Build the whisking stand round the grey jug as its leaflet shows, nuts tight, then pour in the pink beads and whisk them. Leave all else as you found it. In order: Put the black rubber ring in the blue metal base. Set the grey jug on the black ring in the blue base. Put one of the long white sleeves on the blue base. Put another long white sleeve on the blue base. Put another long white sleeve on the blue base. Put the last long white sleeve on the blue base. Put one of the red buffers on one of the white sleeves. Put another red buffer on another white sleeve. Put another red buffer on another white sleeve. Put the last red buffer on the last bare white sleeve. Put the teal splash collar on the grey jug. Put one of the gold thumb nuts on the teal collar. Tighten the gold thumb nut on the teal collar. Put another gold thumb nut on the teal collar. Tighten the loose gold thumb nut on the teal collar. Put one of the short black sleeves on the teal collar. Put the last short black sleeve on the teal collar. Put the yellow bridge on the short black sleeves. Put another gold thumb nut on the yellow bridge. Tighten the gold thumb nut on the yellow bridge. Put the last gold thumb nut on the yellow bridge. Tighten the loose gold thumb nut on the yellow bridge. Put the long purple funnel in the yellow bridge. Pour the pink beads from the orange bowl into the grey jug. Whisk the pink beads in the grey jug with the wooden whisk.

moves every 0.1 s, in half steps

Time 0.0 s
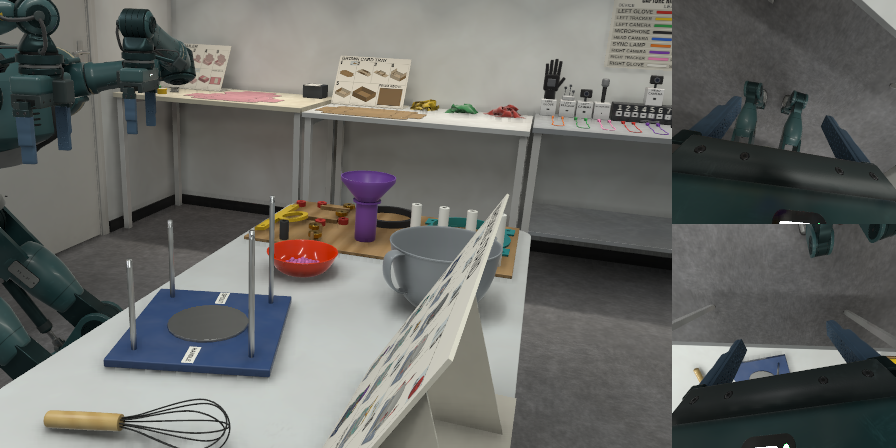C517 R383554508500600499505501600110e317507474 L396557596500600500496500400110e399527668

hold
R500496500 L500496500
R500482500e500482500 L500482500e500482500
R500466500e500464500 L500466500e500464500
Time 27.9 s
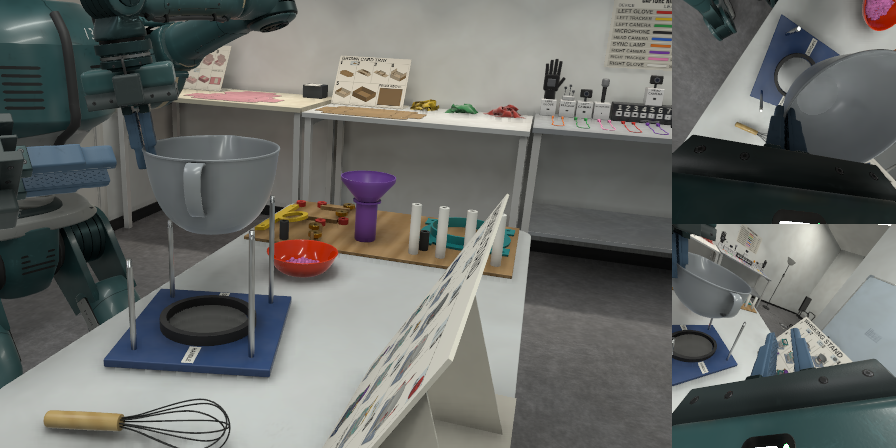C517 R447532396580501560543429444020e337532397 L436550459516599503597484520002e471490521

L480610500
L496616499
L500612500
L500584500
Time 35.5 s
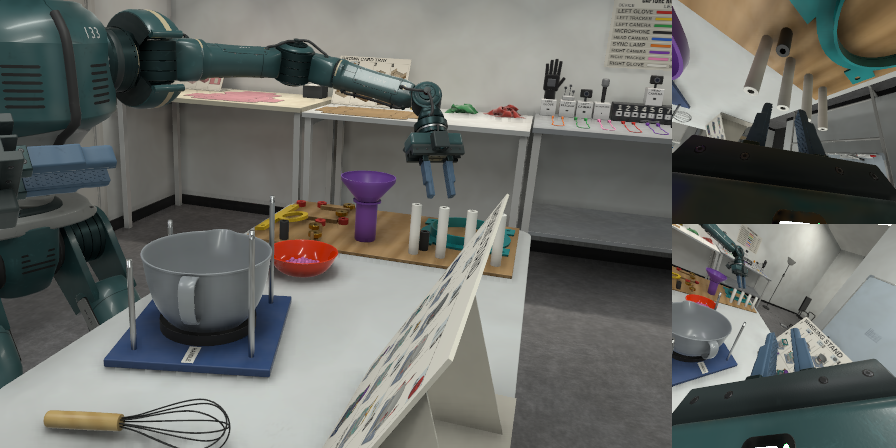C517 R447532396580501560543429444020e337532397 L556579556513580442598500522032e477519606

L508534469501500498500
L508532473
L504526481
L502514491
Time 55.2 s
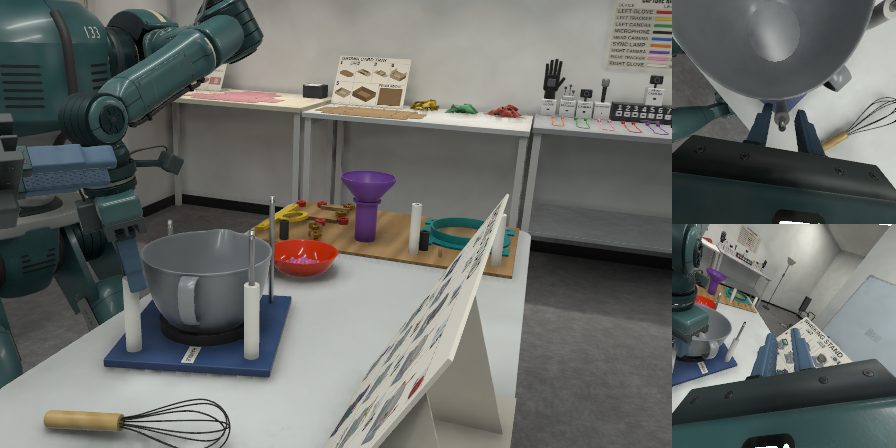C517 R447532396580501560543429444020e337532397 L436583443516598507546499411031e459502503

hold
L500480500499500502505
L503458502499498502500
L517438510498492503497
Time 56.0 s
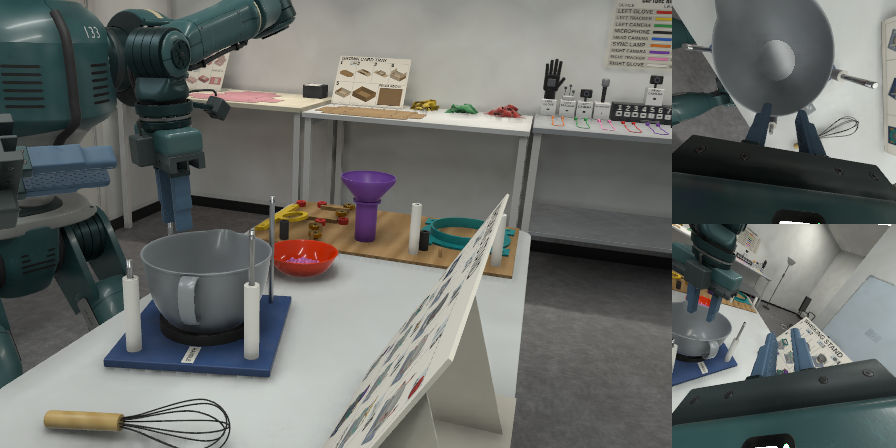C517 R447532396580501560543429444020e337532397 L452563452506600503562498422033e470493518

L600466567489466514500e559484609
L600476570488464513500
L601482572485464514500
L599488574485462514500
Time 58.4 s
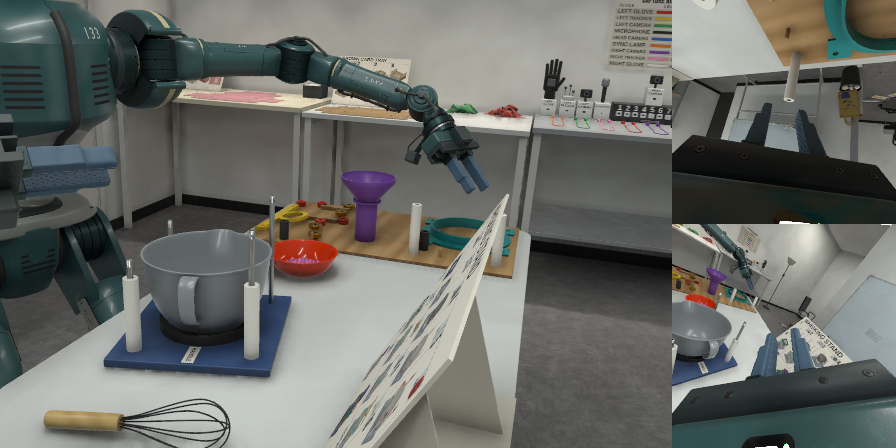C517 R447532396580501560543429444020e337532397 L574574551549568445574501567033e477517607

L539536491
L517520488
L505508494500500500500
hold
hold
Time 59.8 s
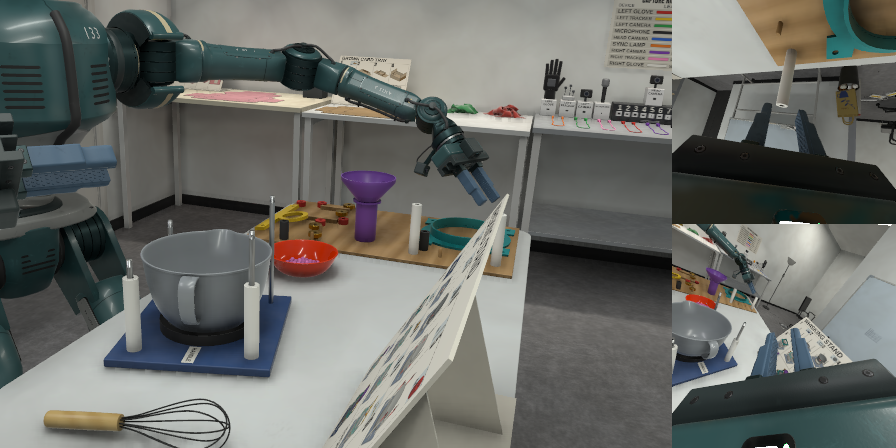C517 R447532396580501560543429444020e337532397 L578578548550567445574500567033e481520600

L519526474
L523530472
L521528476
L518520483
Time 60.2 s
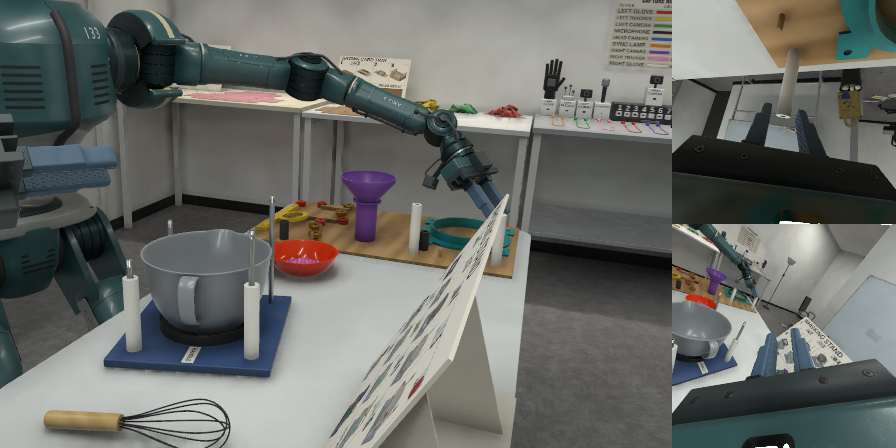C517 R447532396580501560543429444020e337532397 L583584543550567445574501567033e484525591

L510512490
hold
hold
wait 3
L500500503
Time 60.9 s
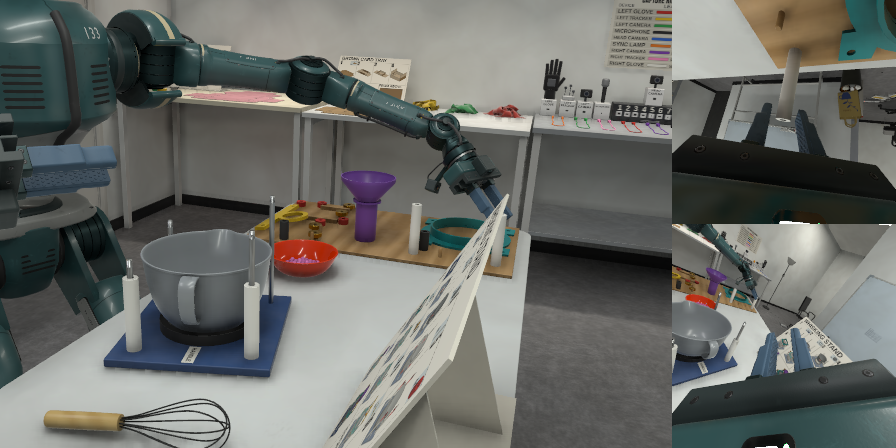C517 R447532396580501560543429444020e337532397 L583585542550567445574500567033e485526588

hold
hold
hold
L500500500500500500467
hold
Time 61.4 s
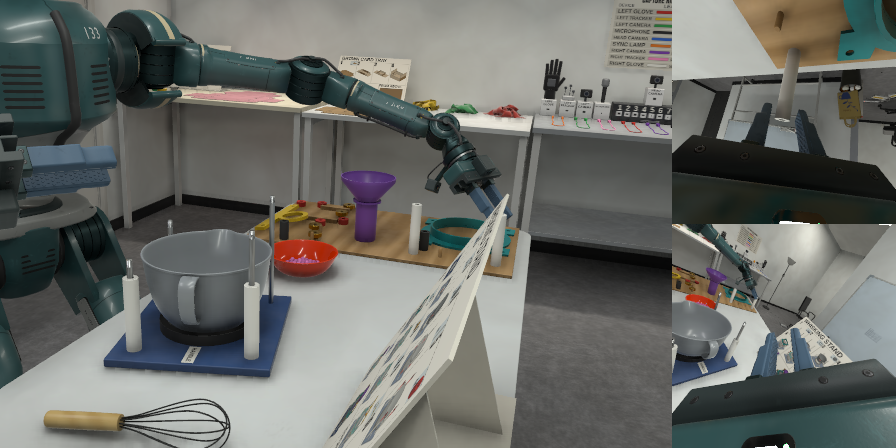C517 R447532396580501560543429444020e337532397 L583585543550567445574500567030e485526588

hold
hold
hold
hold
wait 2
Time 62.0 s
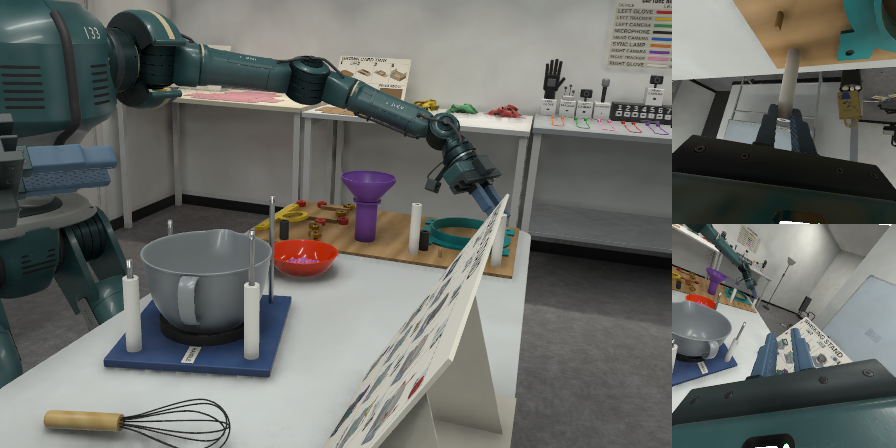C517 R447532396580501560543429444020e337532397 L583585543550567445574500567018e485526588

L498482499
L498458499
L496428499500506500500
L488406493500514500500
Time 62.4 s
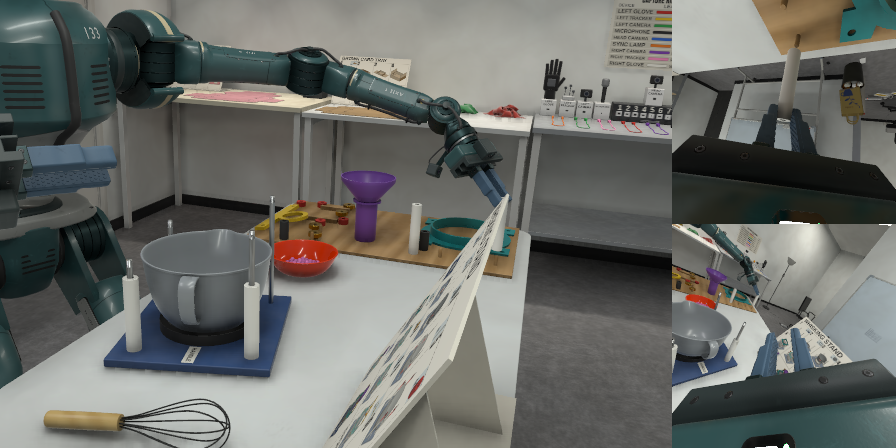C517 R447532396580501560543429444020e337532397 L583574542548567444576500565018e485522591

L465394477500526500500
L441396461500538500500
L418406449500548500500
L403420440500554500500e486468525
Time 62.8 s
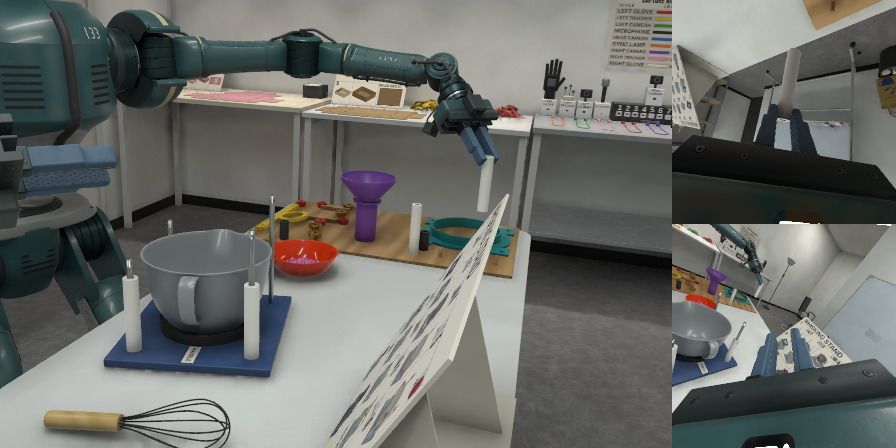C517 R447532396580501560543429444020e337532397 L569553534531567433591500542018e482514597

L392434434499558502500
L387444434499560502500
L384452431500562500500
L381456432498564499500
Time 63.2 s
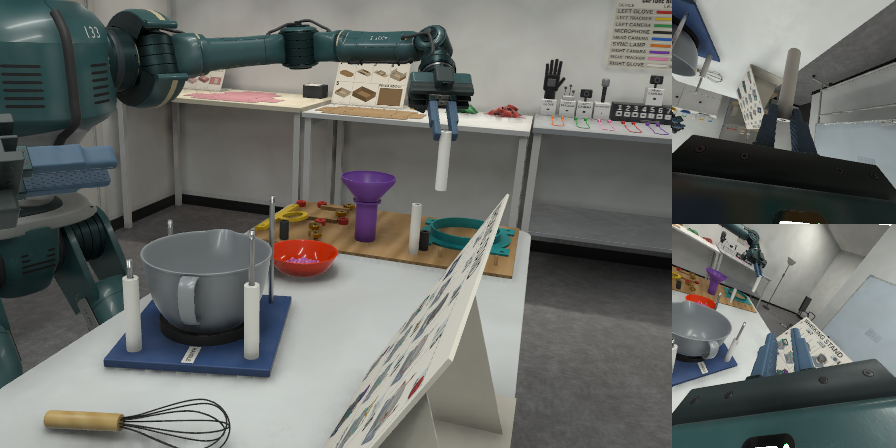C517 R447532396580501560543429444020e337532397 L546542521501568426600499500018e480510600

L379460432497566500500
L377466434499566502500
L376472432500566500500e516482465
L376474432500566500500e515480459
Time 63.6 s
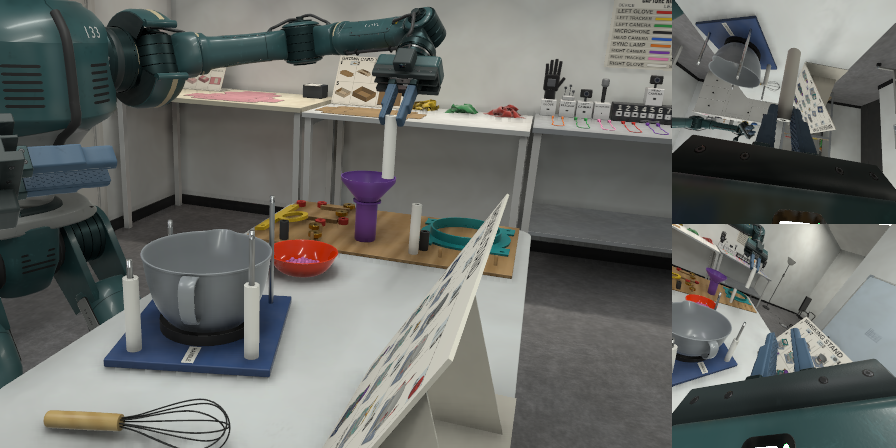C517 R447532396580501560543429444020e337532397 L520535507467568434589499455018e482508596

L379478435499562502500e517484453
L381482436500558503500e516490452
L382486437500554500500e515490449
L384492438500550500500e515486444
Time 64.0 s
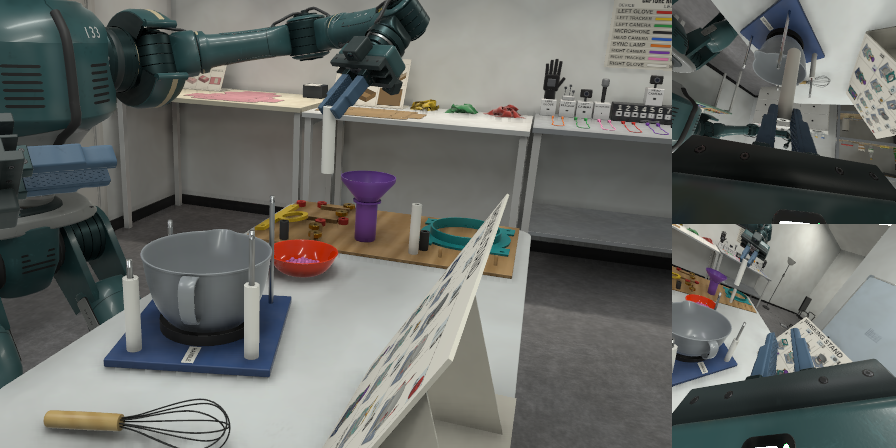C517 R447532396580501560543429444020e337532397 L494531494443568453563499423018e485504586

L391502442499542502500e512490447
L405510450499534502500
L435522464500520500500
L464526478500508500500
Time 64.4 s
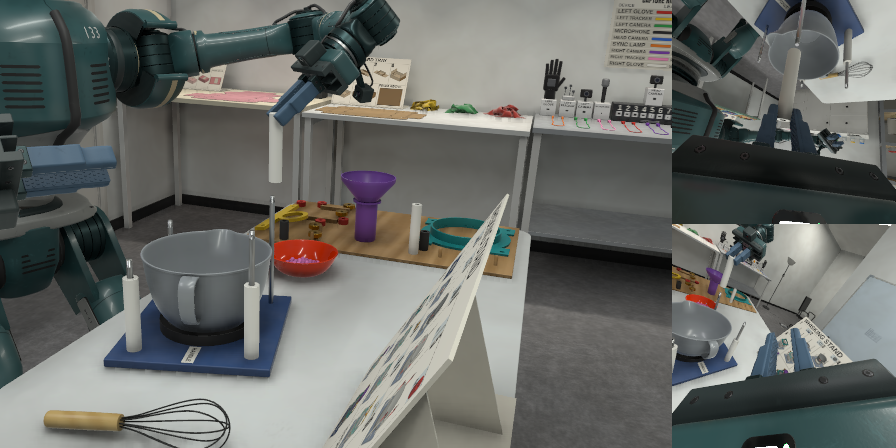C517 R447532396580501560543429444020e337532397 L477534485435568466546500411018e487503576

L486520492
hold
hold
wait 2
L503502500
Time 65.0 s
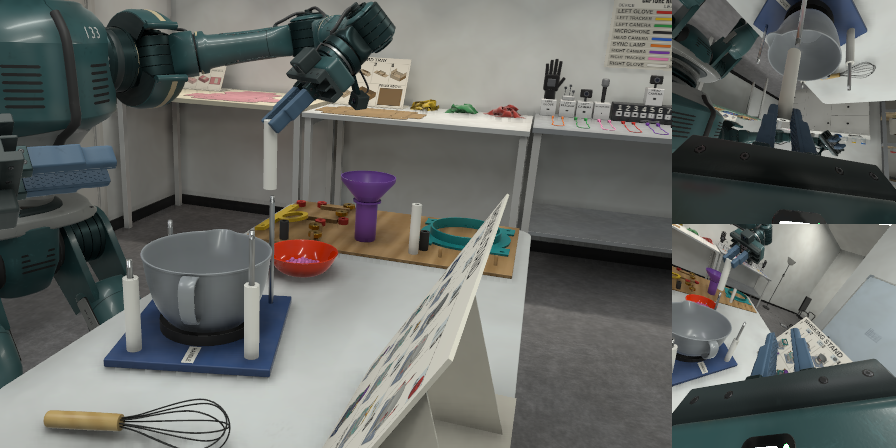C517 R447532396580501560543429444020e337532397 L476536485434567466546500411018e488504575

L506504499
L506506499502500501500
L506508499
L503508500
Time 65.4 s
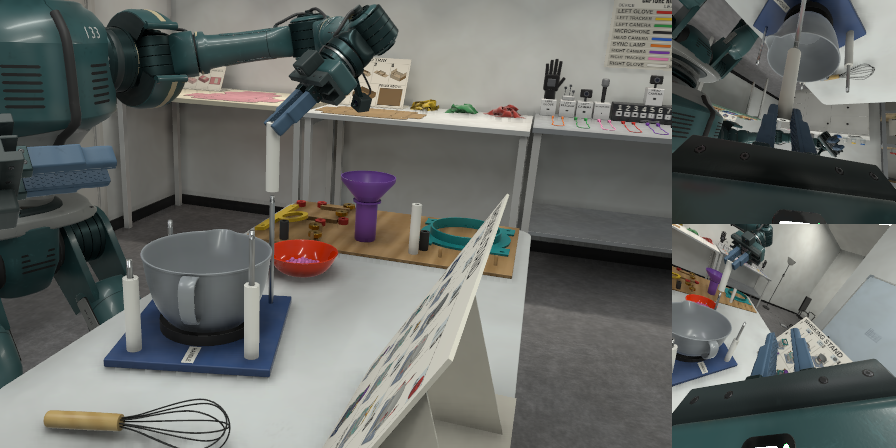C517 R447532396580501560543429444020e337532397 L477537484434567466546501411018e488505575

L501510498
L500510500
L500510500
L500508500
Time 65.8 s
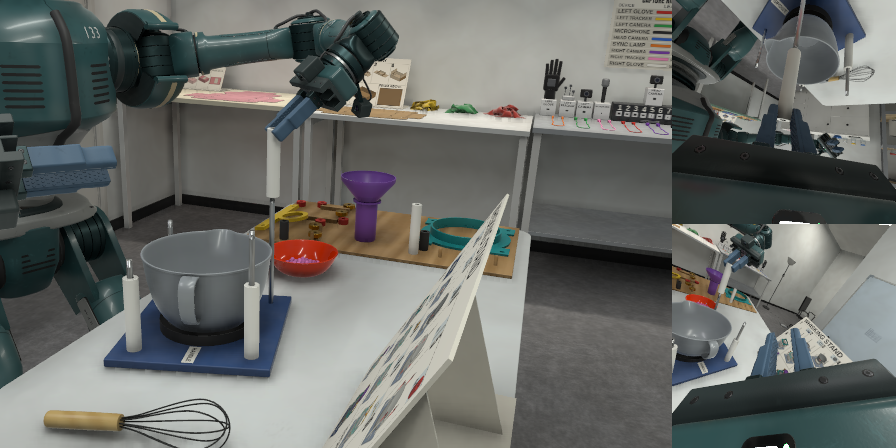C517 R447532396580501560543429444020e337532397 L477539484434567466546500411018e488506575

L500508500
L500506500
hold
hold
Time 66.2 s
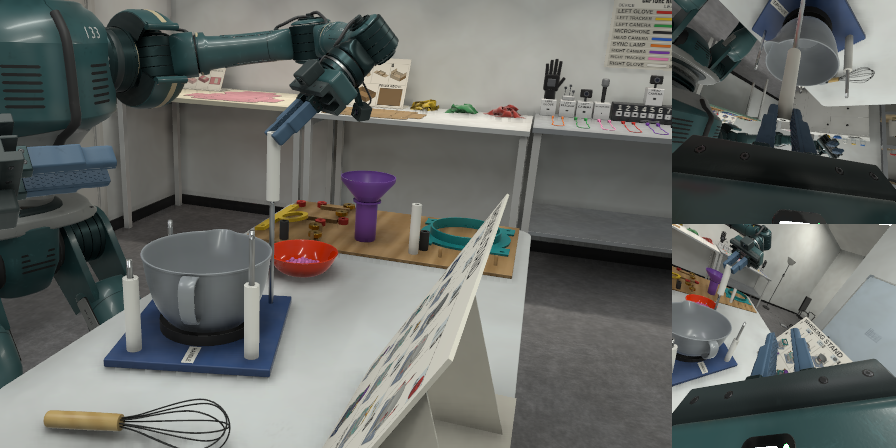C517 R447532396580501560543429444020e337532397 L477541484434567466546500411018e488506575

hold
L500514500
L500532500
L500554500
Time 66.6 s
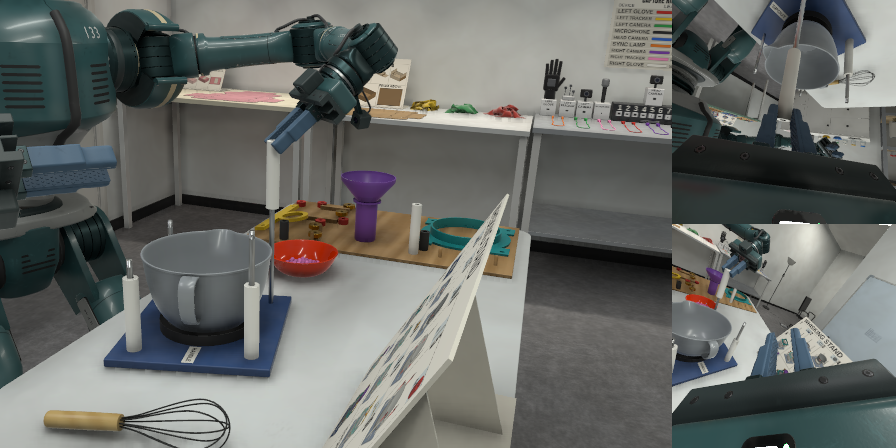C517 R447532396580501560543429444020e337532397 L477545484434567466546501411018e488508575

L500568500e503522500
L499580502e502522501
L499586502
L502588501
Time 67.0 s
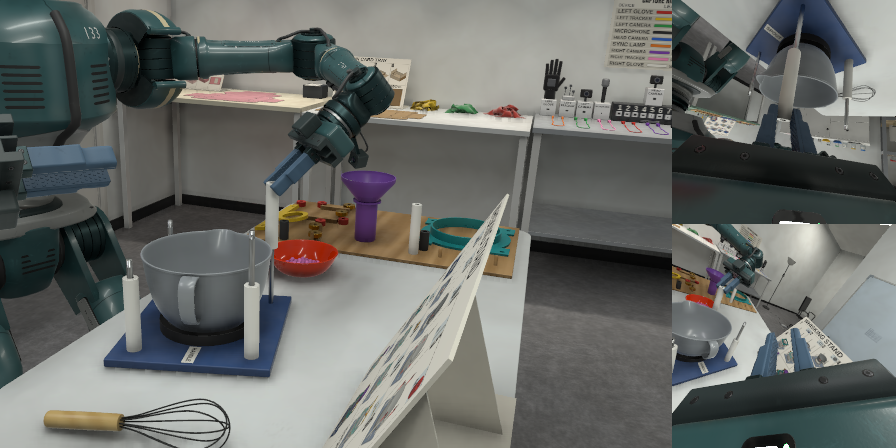C517 R447532396580501560543429444020e337532397 L477562485434567466546500411018e489513574

L502588501
L502584501
L502576501
L502560501
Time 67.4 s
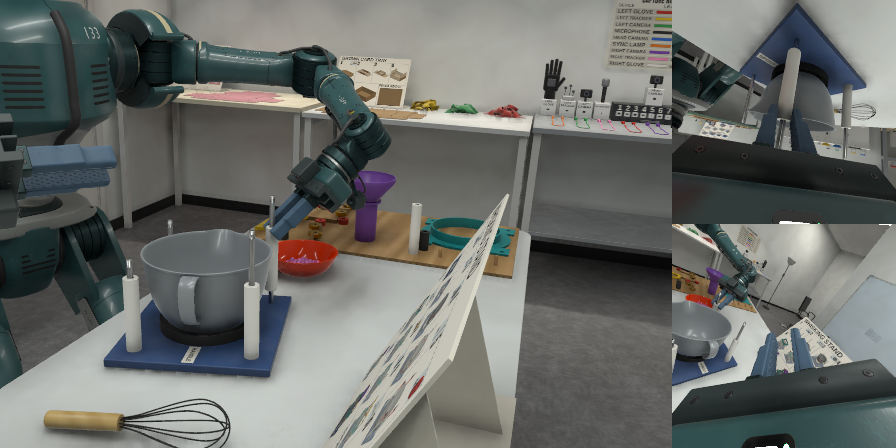C517 R447532396580501560543429444020e337532397 L477579485434567466546500411018e489521572

L500542503
L500522503
hold
hold
hold
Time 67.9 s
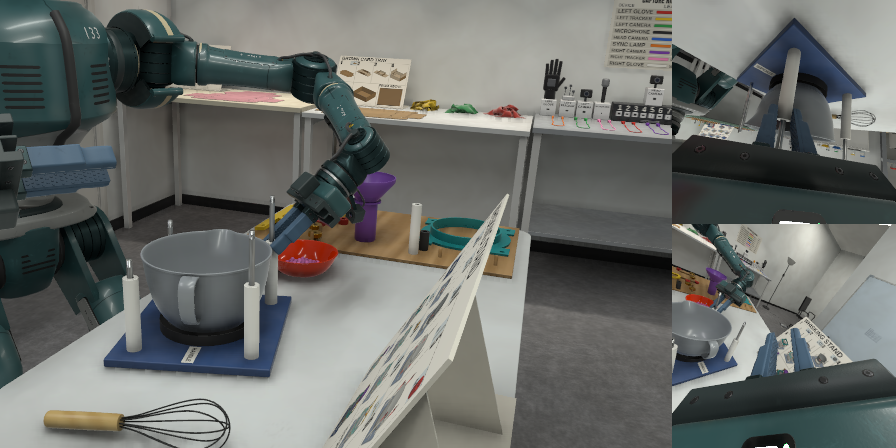C517 R447532396580501560543429444020e337532397 L477584485434567466546500411018e489524572

L502498501500500500514
L502498501500500500513
hold
hold
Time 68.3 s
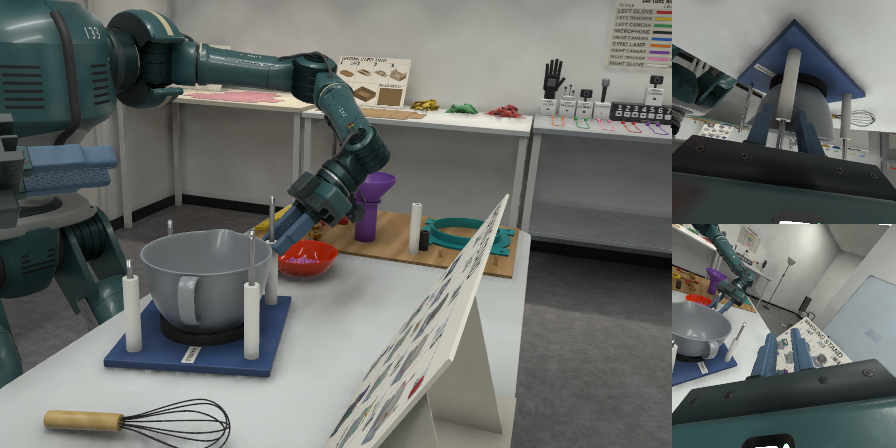C517 R447532396580501560543429444020e337532397 L477583485434567466546500411031e489524572

hold
hold
L499482502e500486503
L500460503501502498500e501472506
L507434510503504492505
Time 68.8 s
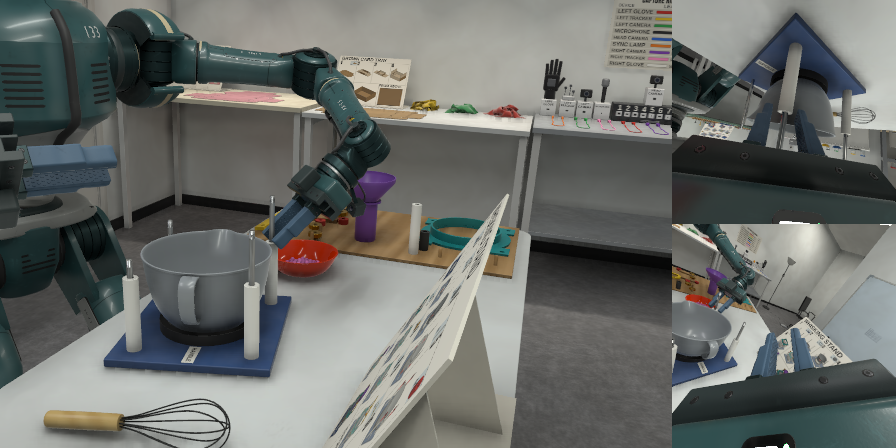C517 R447532396580501560543429444020e337532397 L477581485434567466546500411031e489521572

L518420523507508488500
L539416544509514482497
L559430569510516477500
L574448585510518473500e491460533
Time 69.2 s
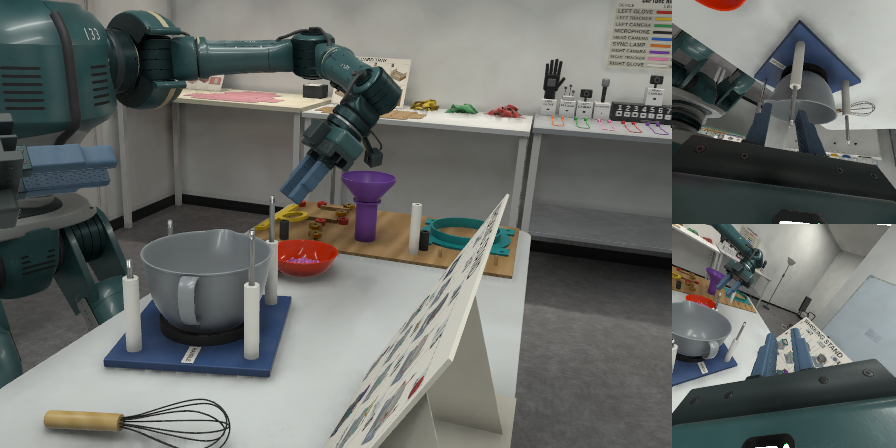C517 R447532396580501560543429444020e337533397 L485563494441577475538499408033e488512577

L582468594511520471500e490466530
L589484598513522470500e489478532
L589494601511522468500e489484532
L592502601509522464500
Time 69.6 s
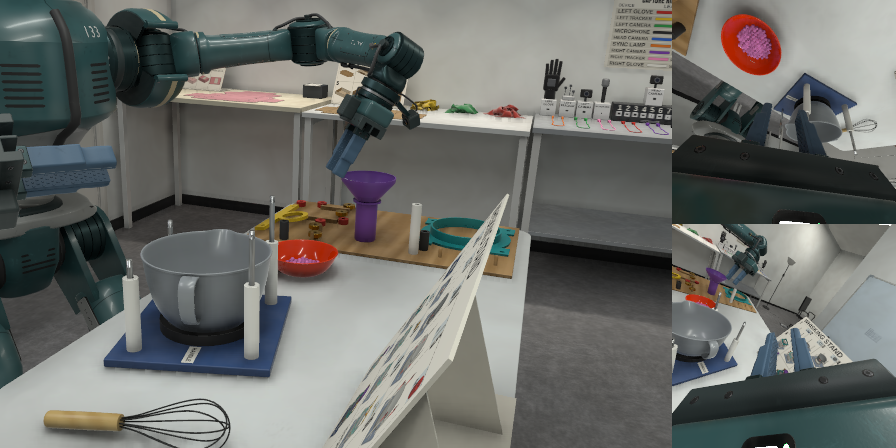C517 R447532396580501560543429444020e337532397 L504558514457590489524499403033e486506584

L592508601509522464500
L594514602508522466500
L593520599505522466500
L593526599504520468500
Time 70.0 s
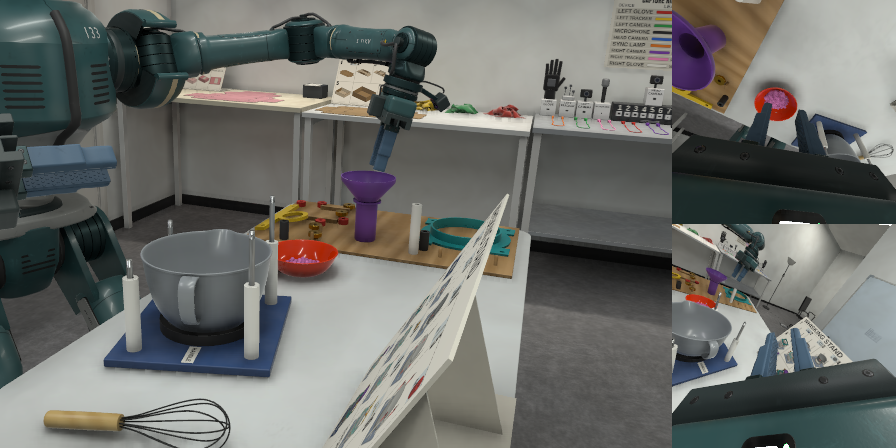C517 R447532396580501560543429444020e337532397 L523560535480598498509500400033e483507592

L591532595503518470500e484506535
L581540585502516474500
L569544571500514480500
L547546550501508488500
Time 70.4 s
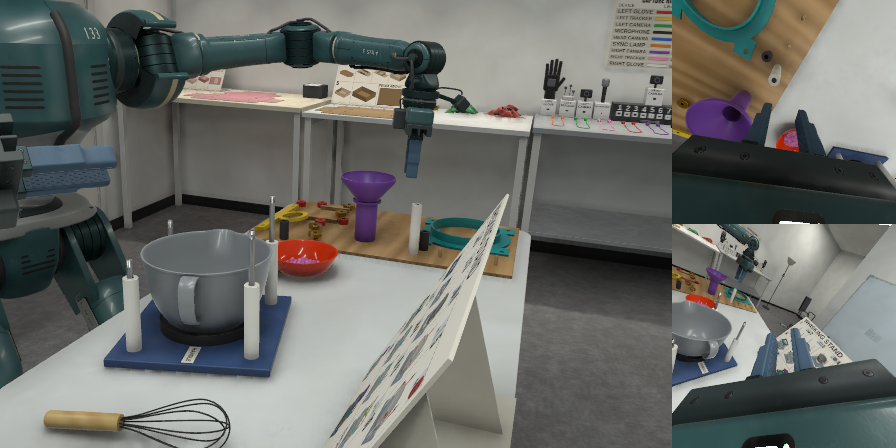C517 R447532396580501560543429444020e337532397 L540567552497600500497500400033e481509598

L527542527500504493500
L510524510
hold
L500502500
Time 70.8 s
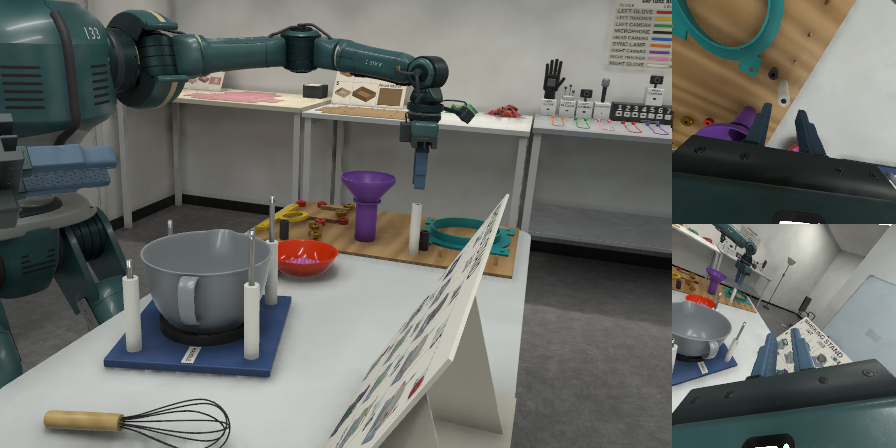C517 R447532396580501560543429444020e337532397 L544573556500600500495500400033e481511599

hold
hold
hold
L500512500
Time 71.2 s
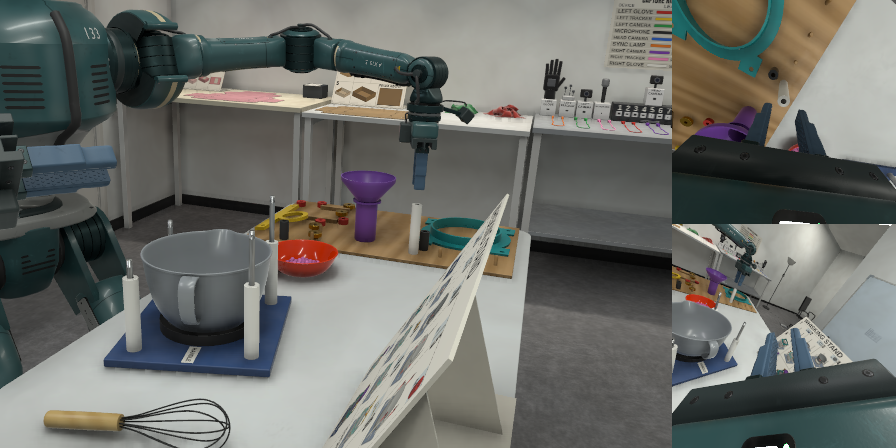C517 R447532396580501560543429444020e337532397 L544573556500600500495500400033e481511599

L500526500
L502542501502498501500
L502548501
L500544500
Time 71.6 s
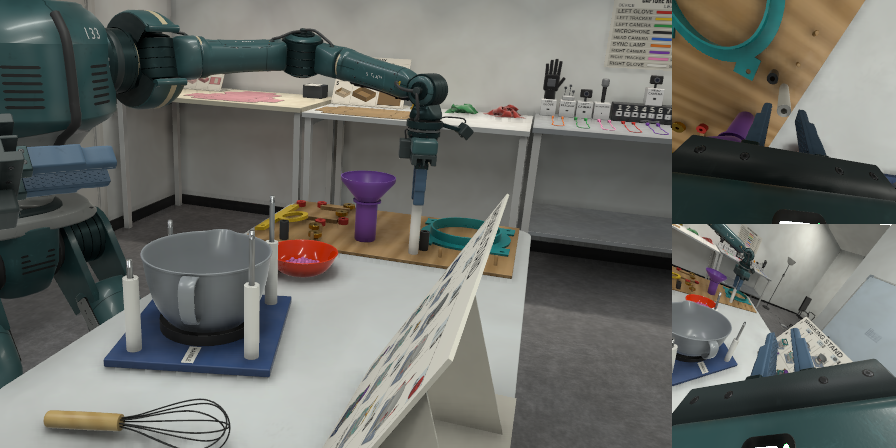C517 R447532396580501560543429444020e337532397 L544582556500600501496501400033e482513597

L500534500
L500518500
hold
hold
L500500500500500500467
